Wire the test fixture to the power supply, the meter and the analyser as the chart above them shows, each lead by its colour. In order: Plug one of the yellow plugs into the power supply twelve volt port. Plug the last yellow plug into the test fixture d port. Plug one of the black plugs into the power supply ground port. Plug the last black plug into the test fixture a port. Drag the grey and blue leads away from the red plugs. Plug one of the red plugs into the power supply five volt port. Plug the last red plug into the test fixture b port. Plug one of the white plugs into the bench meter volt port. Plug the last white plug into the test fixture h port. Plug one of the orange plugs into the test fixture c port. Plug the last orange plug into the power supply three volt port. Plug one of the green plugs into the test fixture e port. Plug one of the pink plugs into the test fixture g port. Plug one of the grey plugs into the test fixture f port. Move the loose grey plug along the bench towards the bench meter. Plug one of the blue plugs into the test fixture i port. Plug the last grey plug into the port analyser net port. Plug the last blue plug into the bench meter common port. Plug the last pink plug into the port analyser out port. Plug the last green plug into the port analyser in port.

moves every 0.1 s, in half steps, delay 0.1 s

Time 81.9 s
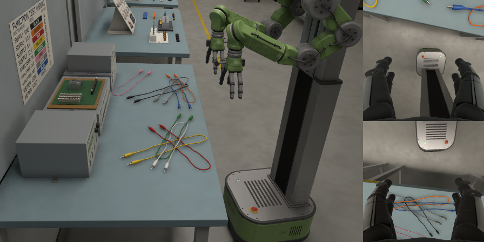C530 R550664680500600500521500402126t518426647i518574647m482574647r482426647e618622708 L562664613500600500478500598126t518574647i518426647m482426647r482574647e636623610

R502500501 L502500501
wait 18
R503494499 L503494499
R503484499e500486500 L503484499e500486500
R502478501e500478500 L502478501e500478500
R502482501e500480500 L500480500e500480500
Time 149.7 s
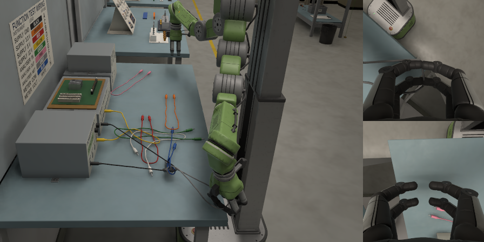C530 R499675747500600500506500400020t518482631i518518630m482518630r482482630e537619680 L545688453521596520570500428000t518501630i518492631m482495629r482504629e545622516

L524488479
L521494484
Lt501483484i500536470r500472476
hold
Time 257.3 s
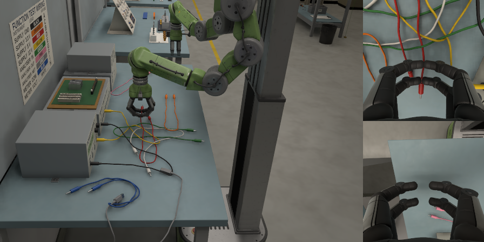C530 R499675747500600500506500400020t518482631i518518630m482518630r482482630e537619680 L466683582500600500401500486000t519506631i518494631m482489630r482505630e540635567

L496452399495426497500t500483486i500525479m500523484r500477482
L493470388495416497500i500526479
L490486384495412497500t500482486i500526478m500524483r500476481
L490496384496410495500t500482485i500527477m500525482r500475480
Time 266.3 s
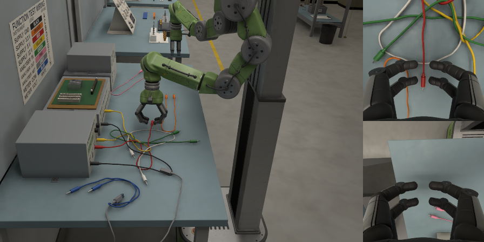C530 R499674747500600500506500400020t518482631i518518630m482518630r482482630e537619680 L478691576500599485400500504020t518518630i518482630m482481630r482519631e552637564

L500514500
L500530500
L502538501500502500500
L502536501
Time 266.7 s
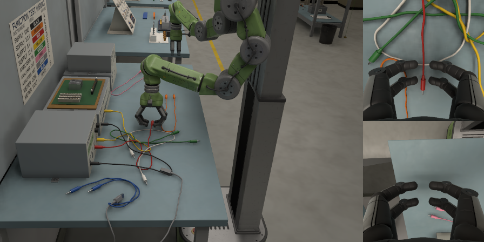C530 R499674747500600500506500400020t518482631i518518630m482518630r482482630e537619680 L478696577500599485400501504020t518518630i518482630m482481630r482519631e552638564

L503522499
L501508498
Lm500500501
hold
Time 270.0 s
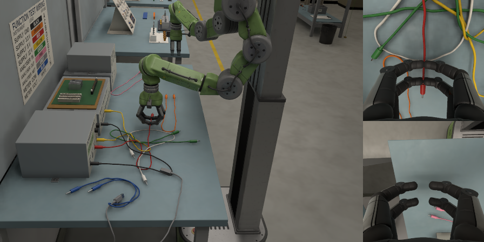C530 R499674747500600500506500400020t518482631i518518630m482518630r482482630e537619680 L478689577500600500400500501000t518507631i518494632m482492628r482507628e553637564

L481482496498448503500
L477492496498430503500
L473496498498424503500
L471498497498422503500
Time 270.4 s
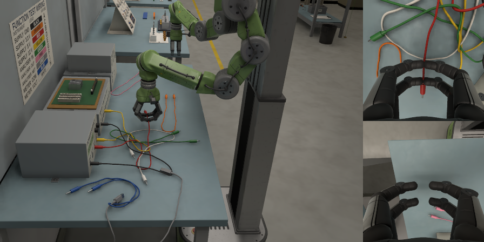C530 R499674747500600500506500400020t518482631i518518630m482518630r482482630e537619680 L474686577498600499407498464000t518507631i518494632m482492628r482507628e550638565

L472498500495422504500
L471498502495422504500
L470496504496422502500
L467496504496422502500
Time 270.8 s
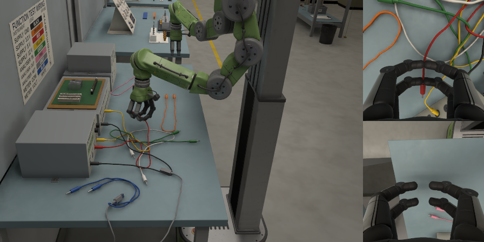C530 R499674747500600500506500400020t518482631i518518630m482518630r482482630e537619680 L466686577498600494446494416000t518507631i518494632m482492628r482507628e542639566

L465496505495422501500
L460500505496426500500
L450506503497434501500
L444512500497452501500
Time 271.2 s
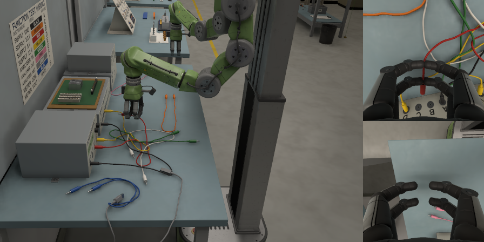C530 R499674747500600500506500400020t518482631i518518630m482518630r482482630e537619680 L457687578502600491495491401000t518507631i518494632m482492628r482507628e530638569

L448514498499474502500
L465512496
L486506497
hold
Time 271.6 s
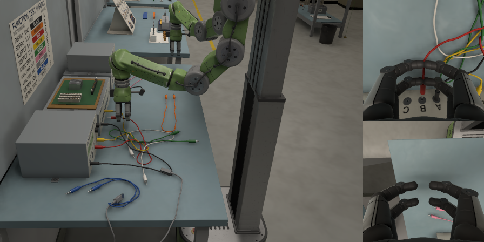C530 R499675747500600500506500400020t518482631i518518630m482518630r482482630e537619680 L449689578503600491507490401000t518507631i518494632m482492628r482507628e523637570

hold
L503498499500500500500
hold
hold
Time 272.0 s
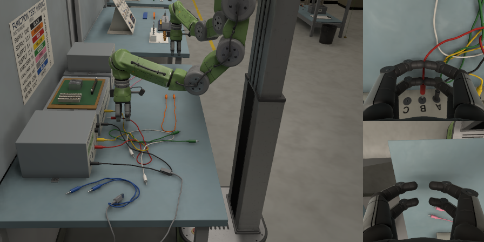C530 R500674747500600500506500400020t518482631i518518630m482518630r482482630e537619680 L450689578503600491507490401000t518507631i518494632m482492628r482507628e523637570

L492502498
L483506497
L479506497
L480506498
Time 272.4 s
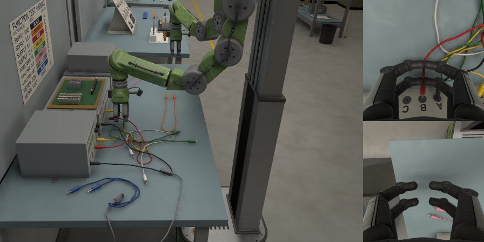C530 R499674747500600500506500400020t518482631i518518630m482518630r482482630e537619680 L446690578503599490507490401000t518507631i518494632m482492628r482507628e520636570

L486502497
L490498497
hold
hold
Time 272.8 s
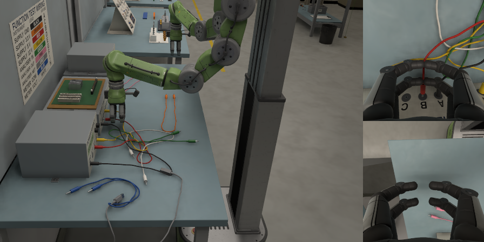C530 R499674747500600500506500400020t518482631i518518630m482518630r482482630e537619680 L444691578503599490507490401000t518507631i518494632m482492628r482507628e518636570

hold
hold
L489498499
L480498498501500503500
L474498497
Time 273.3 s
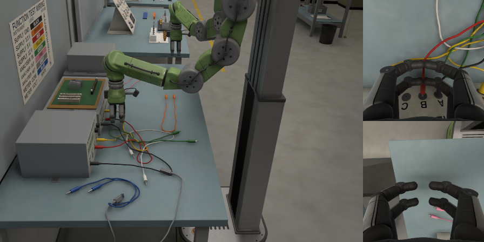C530 R499674747500600500506500400020t518482631i518518630m482518630r482482630e537619680 L443691578503600491507490401000t518507631i518494632m482492628r482507628e516635570

L475500495
L477496496498500503500
L481494496
L492496498
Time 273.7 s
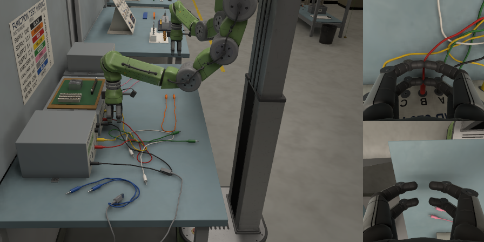C530 R500674747500600500507500400020t518482631i518518630m482518630r482482630e537619680 L441691577502600490507490401000t518507631i518494632m482492628r482507628e515634571

L497496498
L498496499
hold
hold
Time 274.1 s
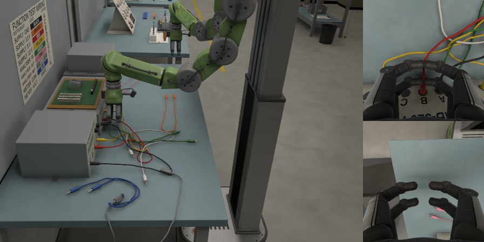C530 R499674747500600500506500400020t518482631i518518630m482518630r482482630e537619680 L440691577501599490507490401000t518507631i518494632m482492628r482507628e515635571

Rt500503500i500498500m500498500r500502500 L498496499m500527478
Rt500503499i500496499m500496499r500504499 L501496498t500485487i500523479m500520485r500480485
Rt500509495i500486493m500486493r500514493 Lt500499495i500505492m500504496r500496496
Rt500501499i500498499m500498499r500502499e499512502 Lt500510499i500489498m500491501r500509501
R500500496t500506497i500491496m500491496r500509496e499522502 L503496499t500511500i500487499m500489502r500511502e500500500
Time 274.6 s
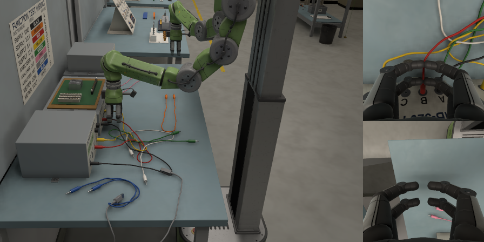C530 R499674747500600500506500400007t518488628i518510627m482510627r482490627e537620680 L441691577501599490507490401000t518508630i518494630m482491629r482508629e516635571

R491504479501500498500t500497503i500506504m500506504r500494504 L512482500503500499500t500511501i500485501m500489502r500512502e505494499
R479506460500500496500 L526466499504500500500t500504501i500493502m500494502r500506502
R461514432500500493500 L559462494511500501500i500498501m500499501r500501501
R447514407501500491500t500498501 L584460486515500502500m500501500r500499500
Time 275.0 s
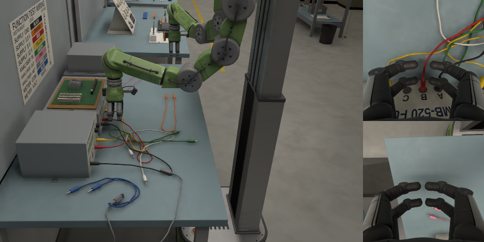C530 R497676743502600500506500400009t518487630i518512629m482512629r482488629e537622678 L442687578501600491507491401022t518519630i518481630m482481630r482519630e518635570

R439512394501500489500 L584458454513500501500i500501500
R437510388500500488500 L566456420509500501500
R442510384500502488500 L554466397
R451510380499502490500 L547480386
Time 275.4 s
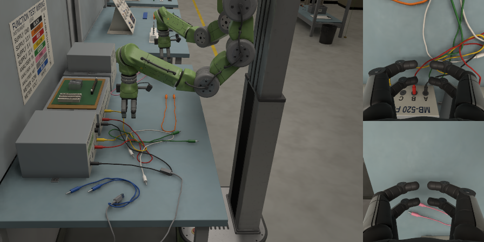C530 R483679720511599501506500400014t518485631i518515630m482515630r482485630e536624671 L459678567499600501507501400021t518518631i518482631m482482631r482518631e535637564

R468506375500502493500 L545492381
R486502372499500495500 L548498380
R498500370499500495500 L549500378
R506498370498502496500 L549500378
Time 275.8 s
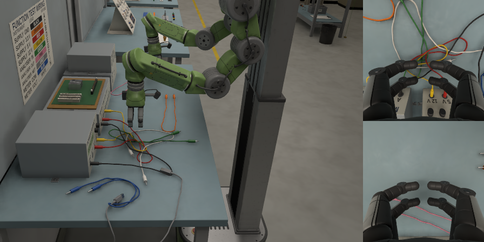C530 R477680694517599502506501400014t518485631i518515630m482515630r482485630e540625665 L468676543499600501507501400021t518518631i518482631m482482631r482518631e541636561

R507498371498502496500 L550500381
R507500371498502496500 L550500381
R507500371498502496500 L555500384
R506498370498502496500 L564500389
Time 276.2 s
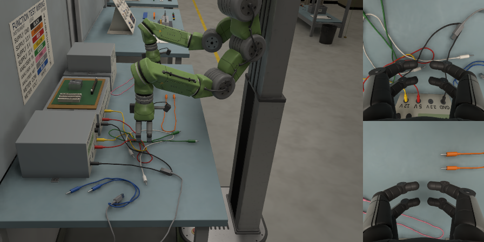C530 R479680667520598502504502400014t518485631i518515630m482515630r482485630e543626663 L478676518499600502507502400021t518518631i518482631m482482631r482518631e541634556

R506498370496502495500 L574500395
R507498371496502495500 L582500402
R507498371498502496500 L589500406
R507498371498502496500 L592500408498502499500
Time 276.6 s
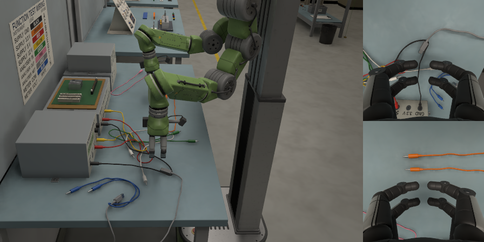C530 R480680640523597502503501400014t518485631i518515630m482515630r482485630e538628660 L493676497499600501507501400021t518518631i518482631m482482631r482518631e543633552

R506498372496502495500 L589500413
R505498371496502495500 L583500419
R505498371 L567498435e504484472
R506496370498502496500 L549500454
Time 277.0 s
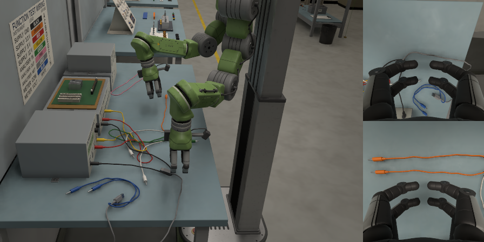C530 R481680613526597502502501400014t518485631i518515630m482515630r482485630e529630651 L511676479499600501506501400021t518518631i518482631m482482631r482518631e544631546

R505498371498502496500 L526498478
R504504373496502495500 L511498493
R504518380 L503498502
R504532392497502498500
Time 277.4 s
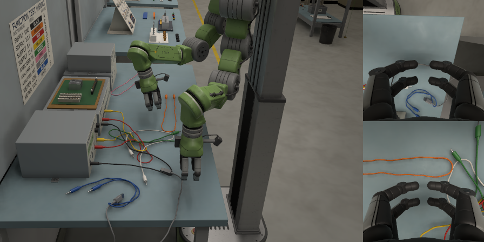C530 R482681586529596502502501400014t518485631i518515630m482515630r482485630e519631636 L515676475500600501506501400021t518518631i518482631m482482631r482518631e544630544

R502540428
R501540466496502500500
R500526493
R499510502
